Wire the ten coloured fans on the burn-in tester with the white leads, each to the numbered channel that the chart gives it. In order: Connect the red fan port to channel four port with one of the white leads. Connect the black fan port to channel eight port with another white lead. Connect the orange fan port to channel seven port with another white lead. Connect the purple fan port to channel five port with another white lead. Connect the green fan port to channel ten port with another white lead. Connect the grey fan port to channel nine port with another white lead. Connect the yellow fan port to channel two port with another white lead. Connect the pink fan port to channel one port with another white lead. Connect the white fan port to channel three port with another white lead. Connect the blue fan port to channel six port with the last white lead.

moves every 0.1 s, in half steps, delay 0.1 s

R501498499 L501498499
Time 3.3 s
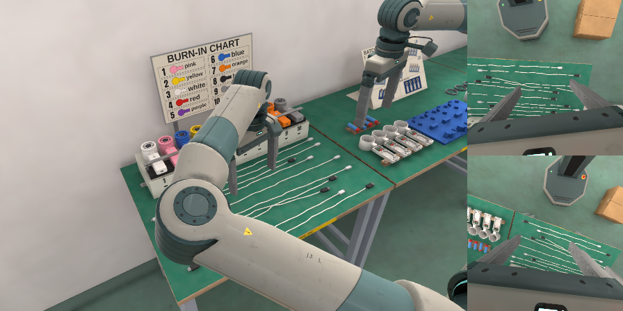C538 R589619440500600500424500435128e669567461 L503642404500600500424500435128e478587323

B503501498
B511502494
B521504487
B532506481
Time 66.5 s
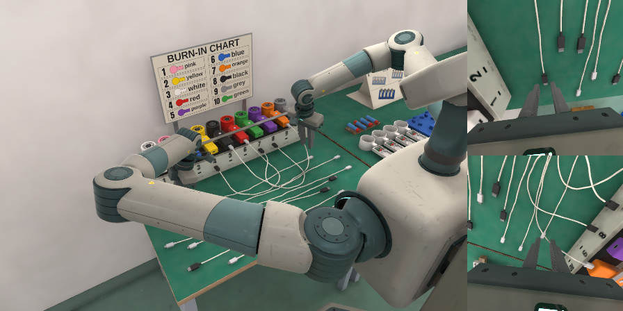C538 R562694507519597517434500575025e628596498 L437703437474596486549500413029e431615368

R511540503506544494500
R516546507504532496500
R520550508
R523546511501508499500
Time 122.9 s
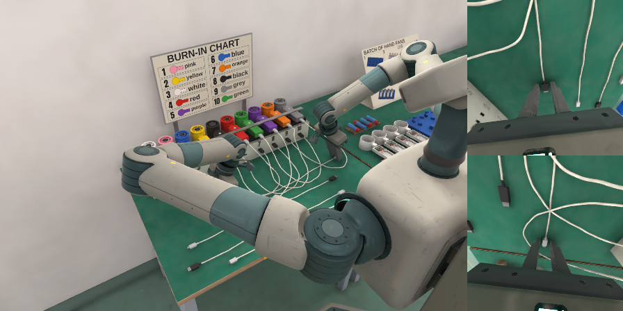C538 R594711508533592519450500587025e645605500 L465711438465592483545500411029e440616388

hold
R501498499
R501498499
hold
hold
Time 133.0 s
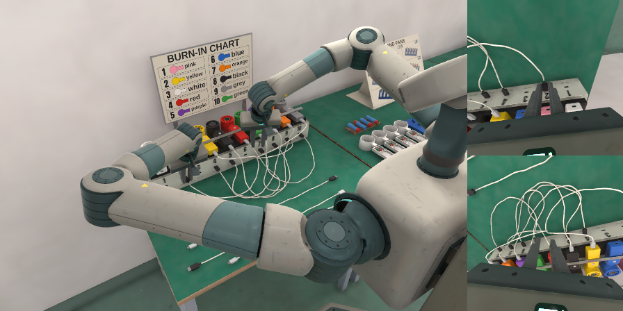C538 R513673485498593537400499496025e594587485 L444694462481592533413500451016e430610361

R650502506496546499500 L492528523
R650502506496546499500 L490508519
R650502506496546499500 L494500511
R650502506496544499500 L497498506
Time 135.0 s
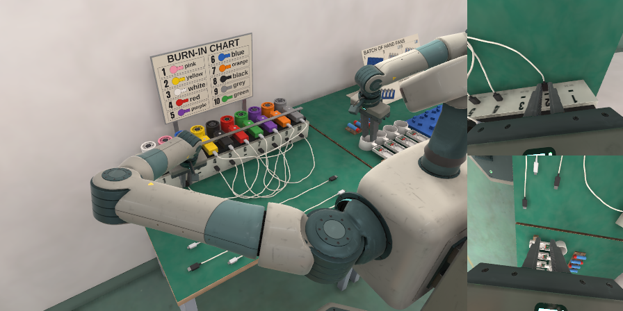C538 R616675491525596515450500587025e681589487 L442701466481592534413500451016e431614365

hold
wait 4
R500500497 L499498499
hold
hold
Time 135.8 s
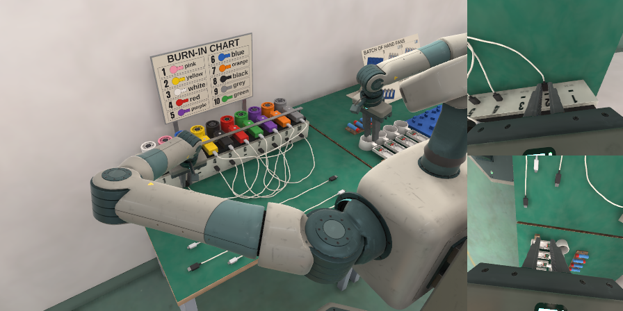C538 R617675491526596514451500587025e682590487 L442701466481592534413500451016e431614365

hold
L499498501
L497498506
L494498509
L494498511
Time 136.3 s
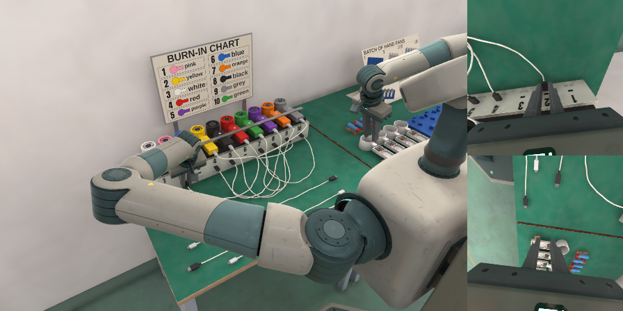C538 R617675491526596514451500587025e682590487 L441701467481592534413500451016e431614366

L492498514
L492498517
L490498519
L488498521
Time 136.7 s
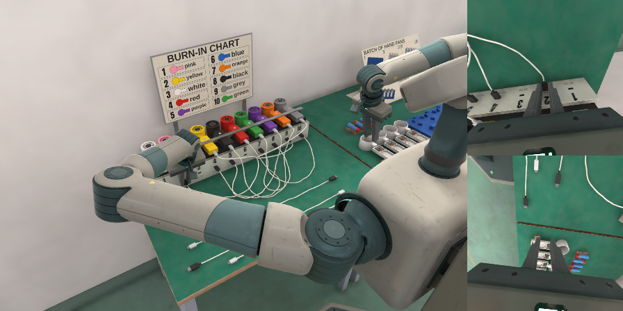C538 R617675491526596514451500587025e682590487 L440701468481592533413500451016e431614367

hold
hold
hold
hold
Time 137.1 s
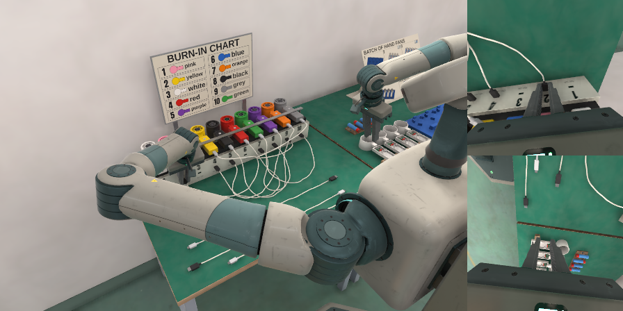C538 R617675491526596514451500587025e682590487 L439701470482593532413500451016e432614369

L499498501
L503498494
hold
L503498494
hold
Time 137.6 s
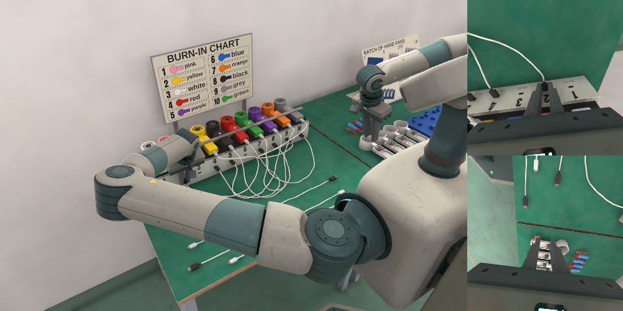C538 R617675491526596514451500587025e682590487 L440702470481592534413500451016e432614368

hold
L503498497500500500513
L501496499
L501488499
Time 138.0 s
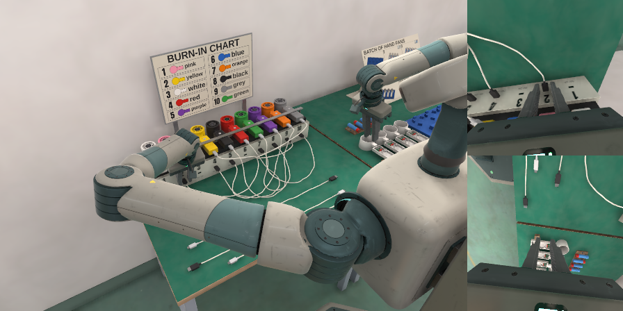C538 R617675491526596514451500587025e682590487 L440702470481592534413500451029e431614368

L500478497
L504462493500496500500
L506446489500490500500
L508432483500478500500
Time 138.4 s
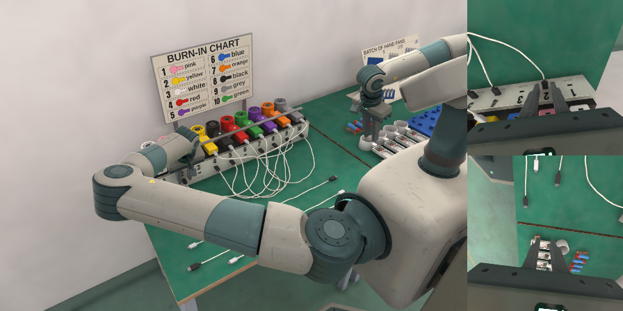C538 R617675491526596514451500587025e682590487 L440698469480592534413500450029e431613367

L510422479500468500500e507456504
L515414476500458500500e510450510
L518410473500452500500e514446517
L525414466499450499500
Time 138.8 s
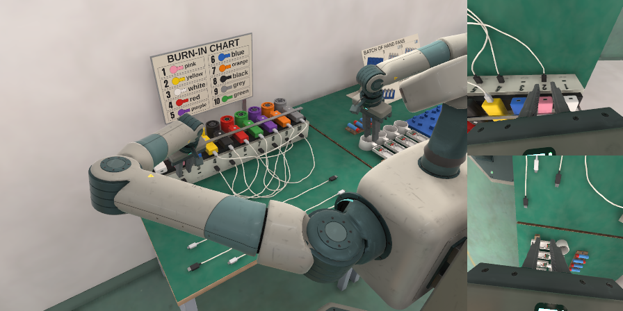C538 R617675491526596514451500587025e682590487 L442684466474592529425500433029e432605367

L533420460499448499500
L547440451499448499500
L560460444499448499500
L570480440497448497500
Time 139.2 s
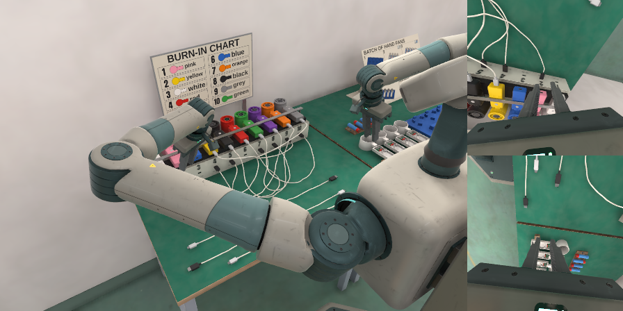C538 R617675491526596514451500587025e682590487 L447675460468592522444501417029e434599368

L576492437497448497500
L576500437496448496500e517478534
L577502435497448494500
L577502435497448494500
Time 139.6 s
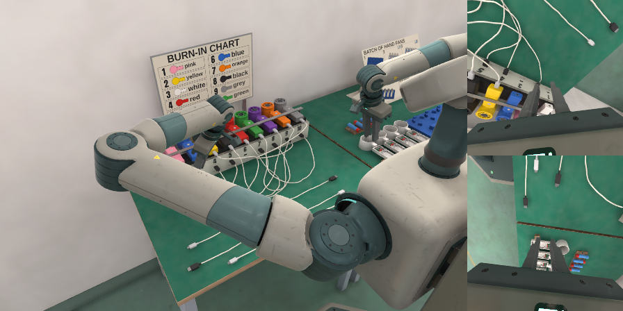C538 R617675491526596514451500587025e682590487 L459673451465593512469500405029e436596372

R500498497 L578502437499448496500
L578502437499448496500
L577502435499448496500
L577502435500448494500
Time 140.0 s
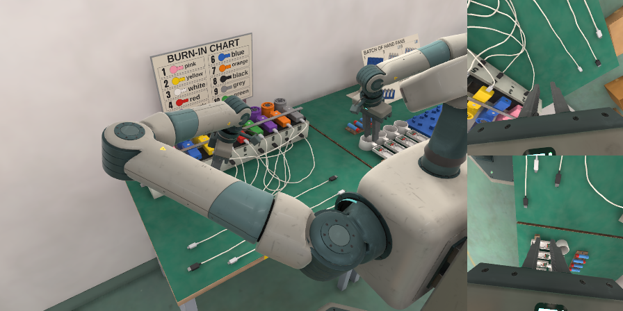C538 R617675491526596514451500587025e682590487 L471674441466594502497501400029e439593377

L576502437500450494500e517490528
L574502438500450494500
L573502440500452494500
L567502445501454496500
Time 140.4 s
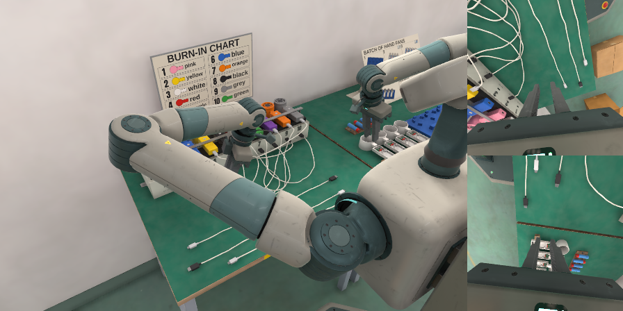C538 R617675491526596514451500587025e682590487 L484674431469595492527501404029e442592382

L559500451500460497500
L548500460500468497500
L535500470500476497500
L521500479
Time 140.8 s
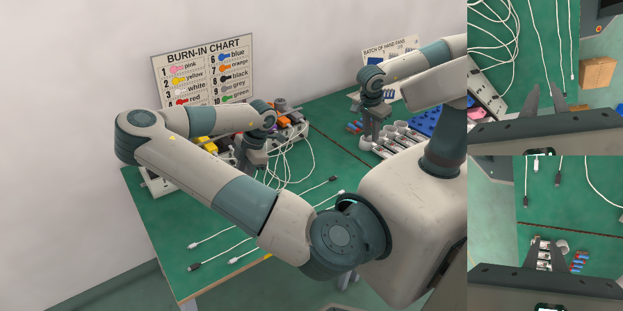C538 R617675491526596514451500587025e682590487 L492675425472595487544501410029e443591385

L511500489
hold
hold
hold
B500501500
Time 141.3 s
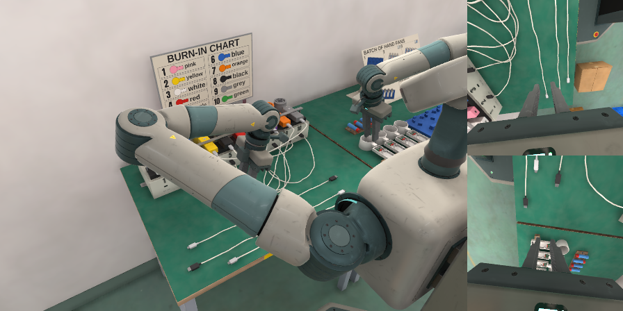C538 R617675491526596514451500587025e682590487 L494675423474595486548500412029e444591385

B498507500
B494519500
B489534501
B485546501
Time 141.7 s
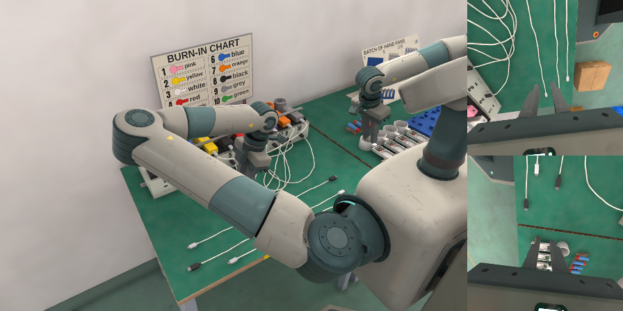C538 R615676488525596513451501587025e680590484 L491675420473595485548500412029e441591383

B483554502
B482559502
B481559501
B482555501
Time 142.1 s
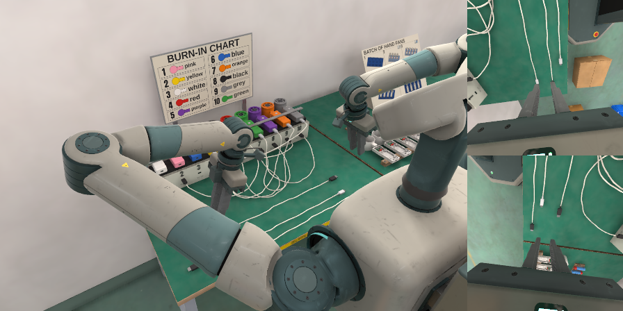C538 R596675470526596514451500587025e663590469 L473675401474596486549500413029e426591365

B485547501
B489536501
B493523501
hold
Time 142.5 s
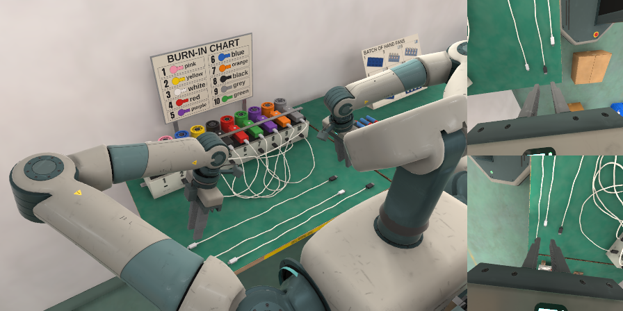C538 R582675455526595515451500587025e649590453 L460675387474596486549500413029e411591350

hold
hold
hold
hold
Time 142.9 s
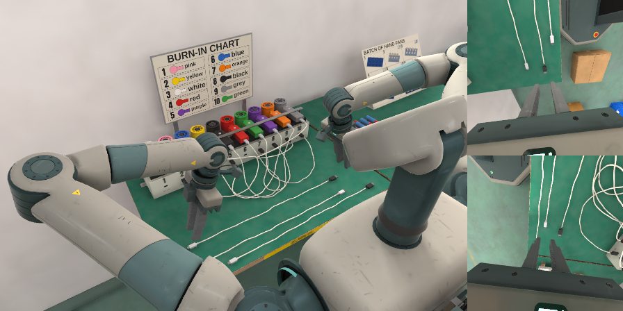C538 R583676456525596514451500587025e647590452 L460675387474595486549500413029e410591348

hold
hold
hold
R500502497 L503502500
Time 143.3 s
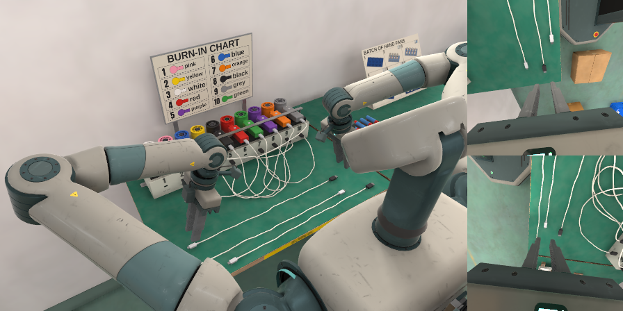C538 R582675455526596514450500587025e647590452 L459675386474595486549500413029e410591348

R494518494 L509518503
R490538490 L514538505
R486568489 L520566508
R487590490 L520590511
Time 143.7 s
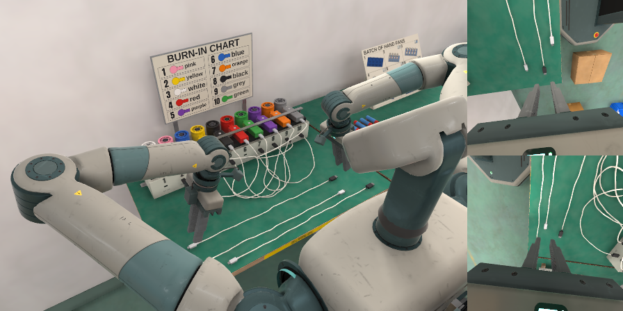C538 R581679455526596514451500587025e646591453 L461678387474595486549500413029e410592350

R499608496e475552526 L507608501e502568535
R514612503e497574520 L491614492
R526602508e517580511 L479602485
R530586512 L471586481
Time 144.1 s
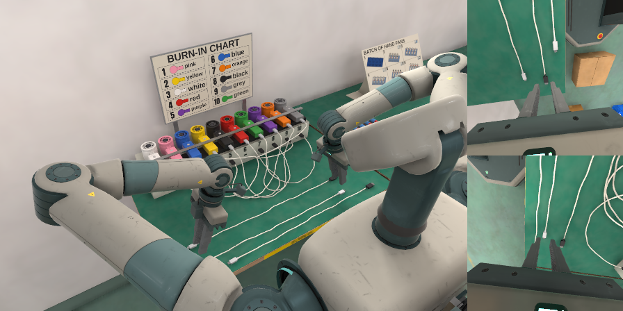C538 R581695455526596514451501587025e642599457 L461695388474595485549500413029e411602356

R528562511 L473562482
R523542511 L479542485
R514522505 L486524489
hold
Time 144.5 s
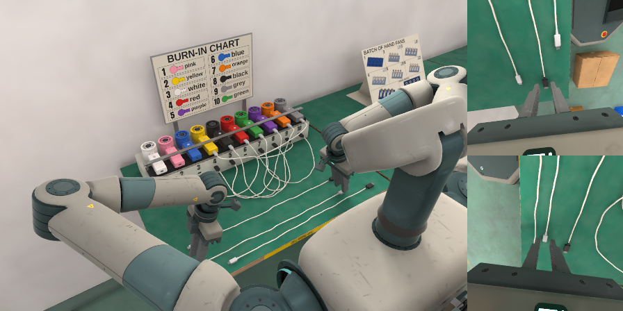C538 R586706457526596514451500587025e646608457 L457705385474595485549500413029e408610354

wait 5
R499498499 L499500499
hold
hold
R499502496501500496500 L500504497497500506500
R499506496506500491500 L500508497496500510500
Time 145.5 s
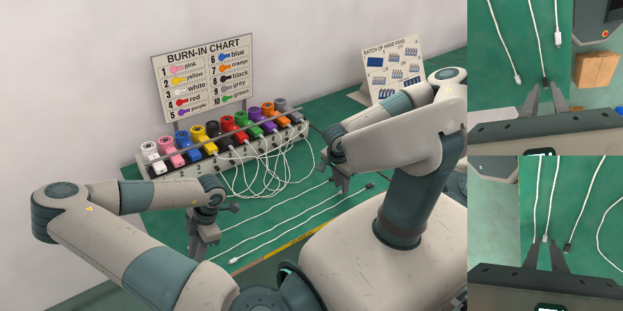C538 R586706457526596514450500587025e646609457 L457706385474595486549500413029e407611353

R499512496508502486500 L500514497493500513500
R497516497508502486500 L500518497492500514500
R499520499508502489500 L500520497494500511500
R500520497 L500522497
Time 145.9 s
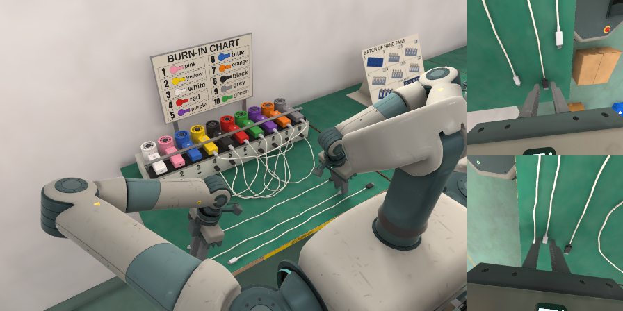C538 R586708457531593517451500587025e641610459 L457708385468593483549500413029e410612358

R500516497503500497500 L500516497
hold
hold
R500500497500500500475 L500500497500500500471
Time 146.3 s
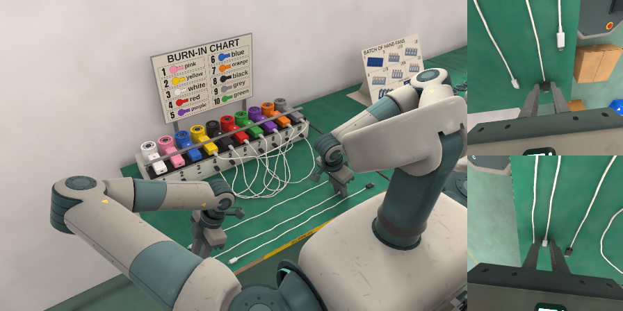C538 R586711457534592519451500587025e637611460 L457711385466592481549501413029e412614360

hold
hold
hold
hold
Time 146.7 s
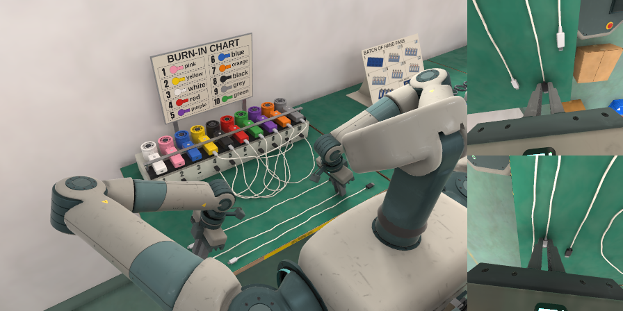C538 R586711457534592519451500587012e637612460 L457711385466592481549500413016e412614360

hold
R500478494 L503478497
R498456490500498500500 L507456496
R493426490500492500500 L513426498500508500500e508446500
R487404487500484500500 L514406503500516500500
R474388489500474500500e497430489 L513388513500526500500
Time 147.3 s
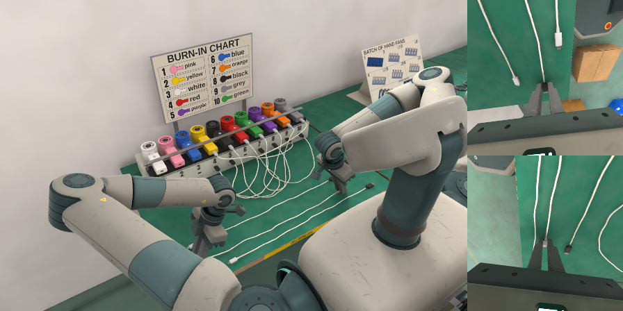C538 R585706456533592519450500587012e638609460 L457706385465592482548501412016e412611360

R463382492500468500500 L505380521500532500500
R445394494500468500500 L485392533499538501500
R429418495499468499500 L464414540499542501500
R418444498500470497500 L447442546499546501500
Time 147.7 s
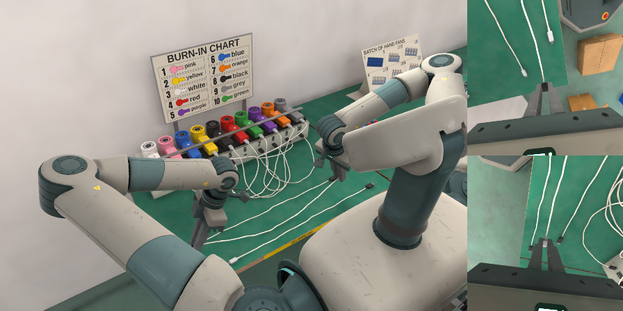C538 R580689455529592524438499578012e638598458 L459689388463592488534501406016e413598358

R409466501499470499500 L438460549500548500500
R394478503500468500500e403474514 L441476543500546500500
R378484502501464501500e391478514 L445482539501540501500
R366486503501460501500e383480511 L451486533501536501500
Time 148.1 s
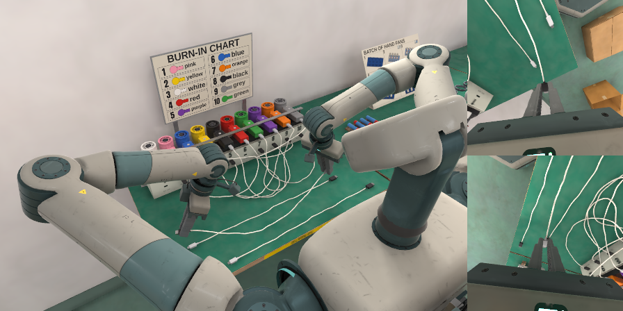C538 R564682455526592529424501565012e621591460 L449681396461592497506500400016e409594349

R357488503501458501500e380488509 L454490530501534501500
R354490503500456503500e383494503 L455490532500534500500
R356490505500456503500e387498499 L455490532500534500500
R356488505500456503500e395498496 L455490532500534500500
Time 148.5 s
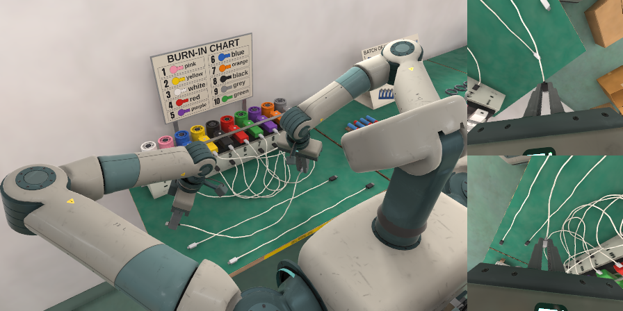C538 R545680456520592533413501549012e607590461 L442679401461592504490500401016e407594345

R356488505501456501500 L457490530501534501500
R356488505501456501500 L455490532501534501500
R354488503501454501500 L455490532501534501500e487504468
R356488505500454503500 L455490532500534500500e487504468
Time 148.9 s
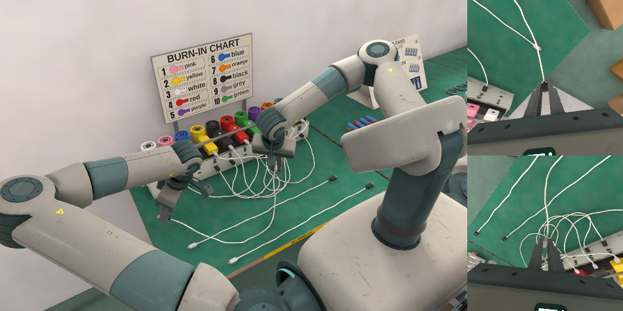C538 R522679457511592537404501527012e590589460 L435678406462592511472500404016e404595339

R356488505500454503500 L457490533500534500500e485504466
R356488505500456503500 L457488533500534500500e487508468
R357490506501456501500 L457488533503534500500e488510469
R357488506501456501500 L457488533501532501500
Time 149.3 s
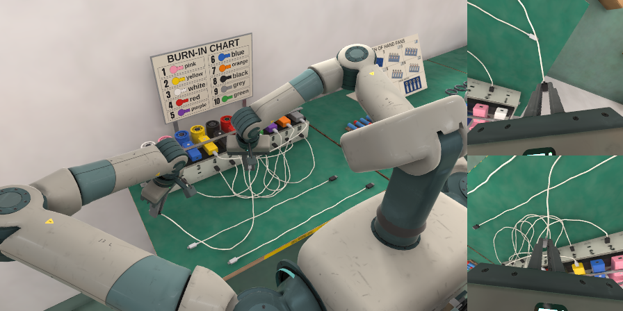C538 R499677458502592538400501503012e576590457 L428677411465592517454499411016e402595333

R357488506501456501500 L455490532501532501500
R357488506500456503500 L458490532500534500500
R359488508500456503500 L457490533500534500500
R363488506500458503500 L457488533500536500500
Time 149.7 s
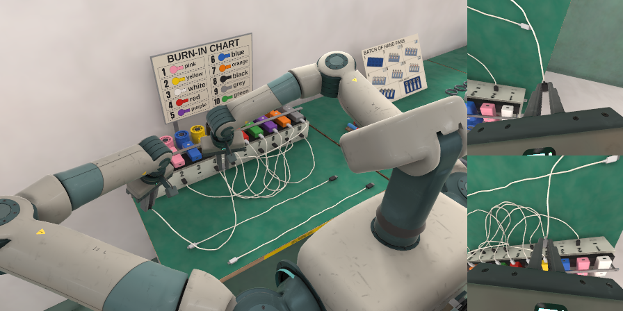C538 R473676458492593537403501477012e558594452 L420676417470592524437500422016e399597327

R373488507501460501500 L454488536501536501500
R394492506503466503500 L447486540501540501500
R417496505503474503500 L441486543501544501500
R434512508501482504500 L437484548501540501500
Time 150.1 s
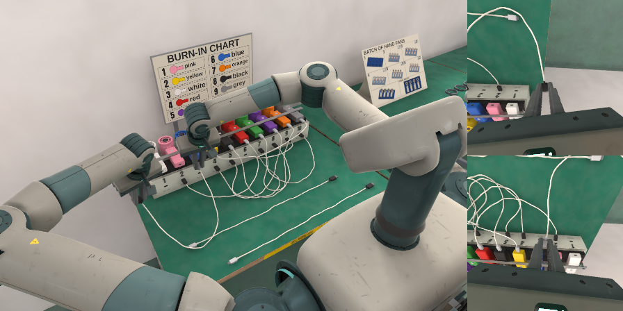C538 R454674459484593534410501457012e547598446 L412674423475592530423499437016e398599324

R442526513500488503500 L437486548501532501500e500506506
R454542519 L454488539e503502514
R466548526 L473492524501510501500
R478538529 L487494513
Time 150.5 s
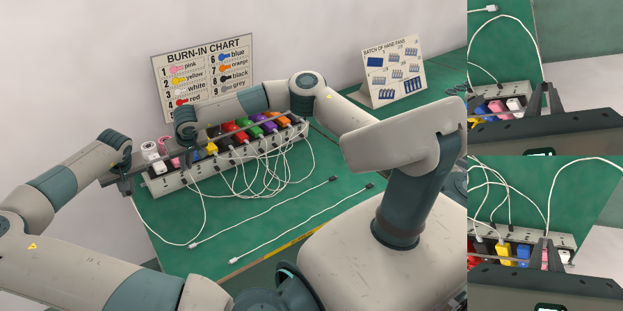C538 R444679461481593533413500451012e541604443 L402673430480592534413500450016e398600324

R486520528 L496496507
R492506520
R496500513
hold
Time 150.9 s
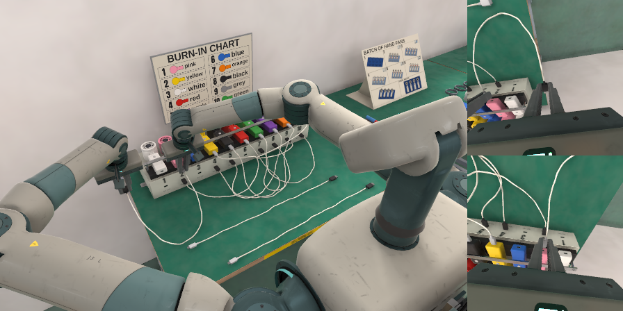C538 R441683465481592533413500451012e539607443 L401672431480592534413500451016e398600325

R501498504
hold
hold
hold
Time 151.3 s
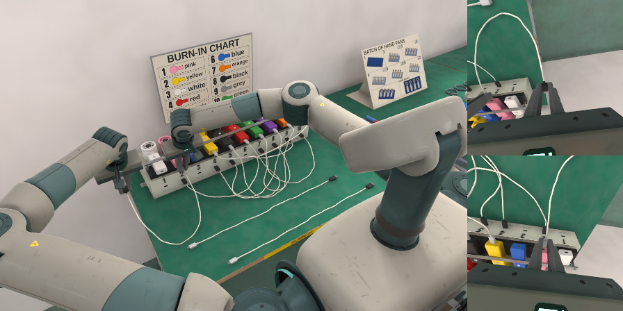C538 R441683466481592533413500451012e539608443 L401672431480592534413500451016e398600325

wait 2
R504496499 L506496500
R506496500
hold
R506498500
R504498499
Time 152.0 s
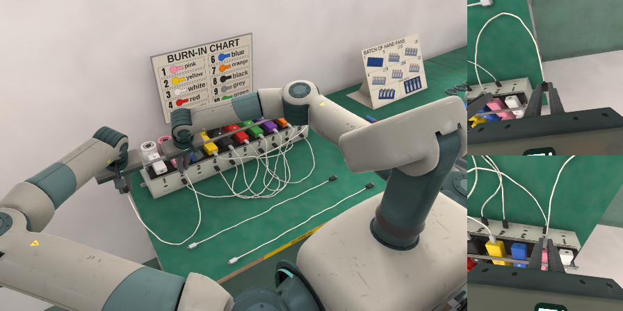C538 R441683466481592533413500451012e539607443 L401672431480592534413499451016e398600325

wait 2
R503498503
R500500508
R499500510
R497500511
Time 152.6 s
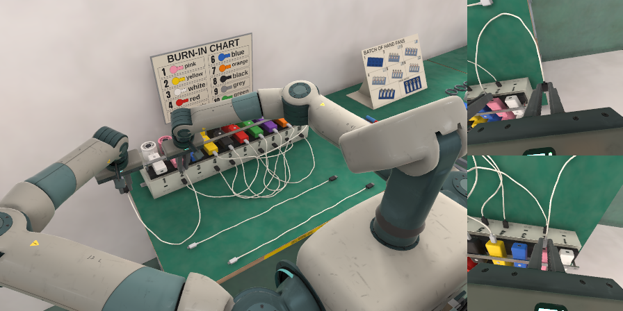C538 R441683467481592533413500451012e539608443 L401672431480592534413500451016e398600325

R496498513
R495496514
R493496516
R493496518
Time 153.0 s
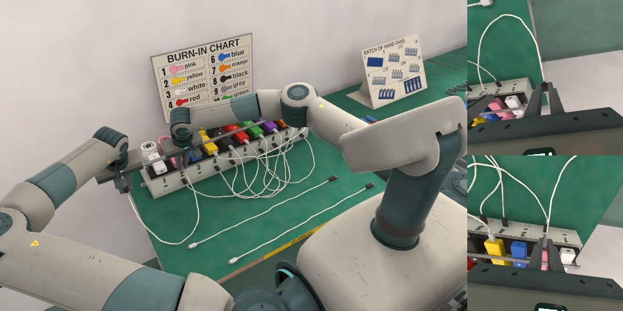C538 R440683469481593532413500451012e537609442 L401672431480592534413499451016e398600325

hold
hold
hold
hold
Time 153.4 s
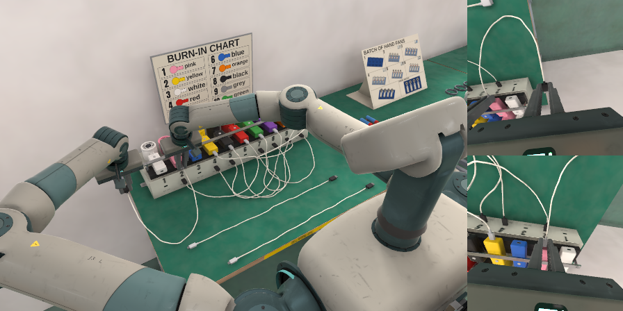C538 R440683470482593532413500451012e537610441 L401672431480592534413500451016e398600325

hold
R501496501
R506496494
hold
R507496493
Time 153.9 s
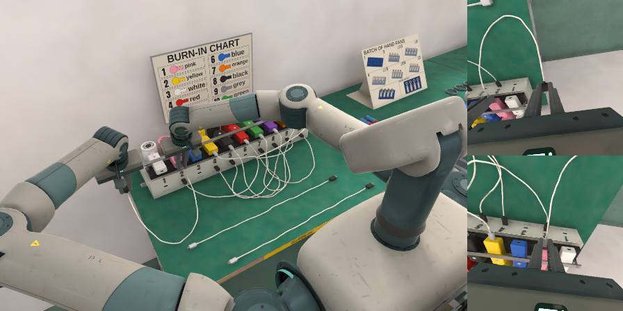C538 R440683470481593533413500451012e537609441 L401672431480592534413500451016e398600325

hold
hold
hold
R504496496499500499513
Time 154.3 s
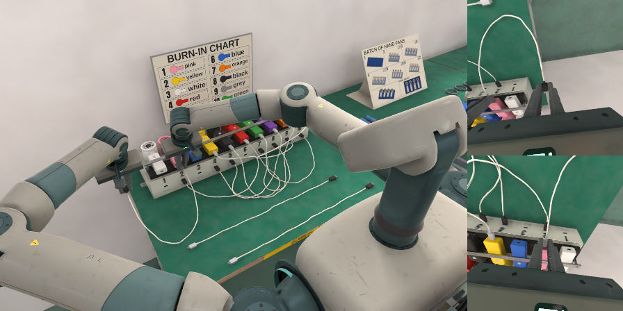C538 R440683470480592534413499451012e538609442 L401672431480592534413500451016e398600325

R504494499
R503486500
R504478499500500500500
R507462490500504500500
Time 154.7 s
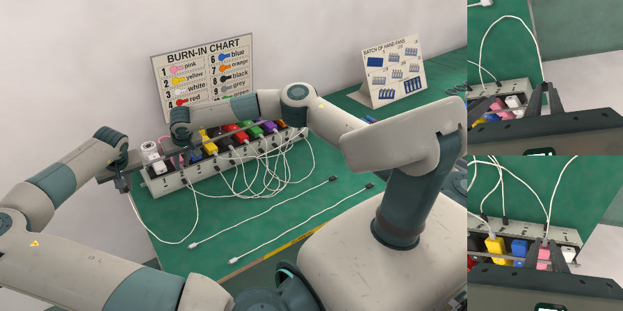C538 R440682469481592533413500451025e538609442 L401672431480592534413499451016e398600325

R518450481500508500500 L506498503
R549450478500520500500 L519498510
R583462481500528500500 L537498522
R616482490499538499500e570460537 L560498536500500500500
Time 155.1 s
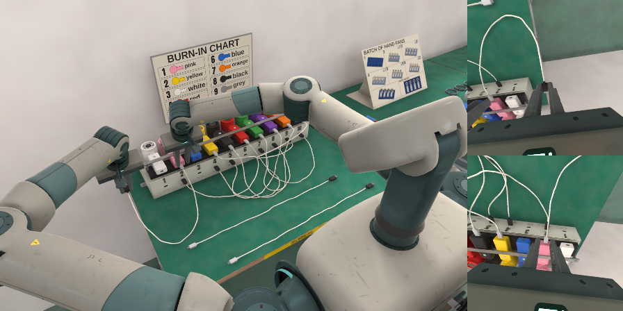C538 R445675467484592535409500458025e542602444 L403672432480592534413500451016e399600327

R636500498497542500500e578464543 L578500551
R646510502496546499500e585474544 L596500562
R649514505496546499500e587480543 L603504569
R650516504496546499500 L606516572
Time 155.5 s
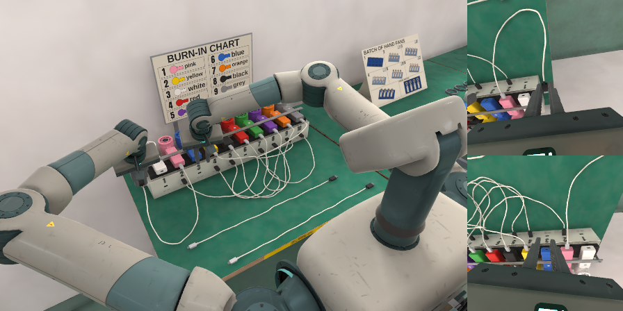C538 R463675467490593537403499477025e552597449 L414673440480592534413500451016e401599335

R650514504496546499500 L598536568
R650514504496546499500 L574568556
R649516505496546499503 L547596540
R649516505496548499500 L520614525e515562548
